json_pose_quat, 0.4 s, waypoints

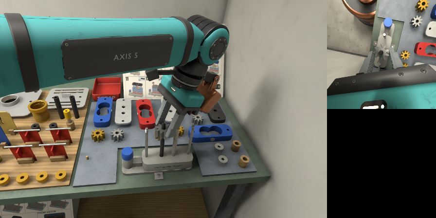R 626 -74 144, -33 8 -94, 24 97 0, 40. Camera 337 -333 512, 57 53 -63, 71 -70 5
{"arm": {"position": [0.626, -0.074, 0.144], "rotation": [0.171, -0.119, -0.978, -0.020], "gripper": 0.040}}

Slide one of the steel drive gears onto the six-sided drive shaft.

{"arm": {"position": [0.626, -0.074, 0.125], "gripper": 0.031}}
